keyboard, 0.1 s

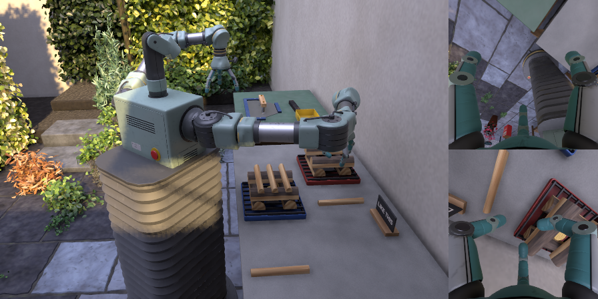R 416 638 1129, 0 100 0, -2 0 100, 55, tips 0 -40 142, 29 17 134, -29 17 135. L -31 472 1575, 0 100 0, 91 0 -40, 142, tips 0 82 147, 71 -41 147, -71 -41 147. Base. Camera 1624, -2 46 89, 100 4 0

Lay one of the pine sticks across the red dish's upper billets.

R> a1 f6 s10 x8 thumb 0 2 0 index -1 -1 0 middle 1 0 -1
